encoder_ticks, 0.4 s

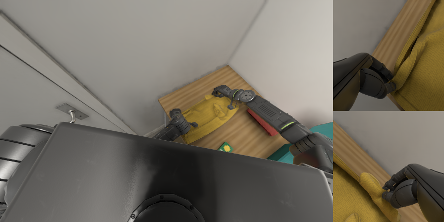R joints 37 51 -64 79 108 -22 -57, 550 -229 858, 20 20 -96, 67 69 28, 0, tips 13 39 102, 18 49 106, 2 46 105, -10 40 102, -23 42 91. L joints -8 -2 -45 105 -38 -81 57, 358 -12 835, 0 0 -100, -97 -26 0, 0, tips 14 -35 103, 18 -48 105, 4 -46 104, -10 -42 102, -23 -45 92. Torso joints 831. Base. Camera 111 9 1477, 40 7 -91, 18 -98 0
2471,2625,1316,2941,3282,1802,1402,0,13,39,102,18,49,106,2,46,105,-10,40,102,-23,42,91,1960,2023,1539,3243,1613,1129,2702,0,14,-35,103,18,-48,105,4,-46,104,-10,-42,102,-23,-45,92,831,0,0,2048

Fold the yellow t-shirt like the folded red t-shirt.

2260,2668,1509,3011,3430,1852,1204,0,17,63,88,16,28,96,4,37,101,-10,40,102,-23,42,91,1949,2031,1515,3245,1596,1146,2706,0,14,-45,99,17,-40,102,4,-44,103,-10,-42,102,-23,-45,92,831,0,0,2048
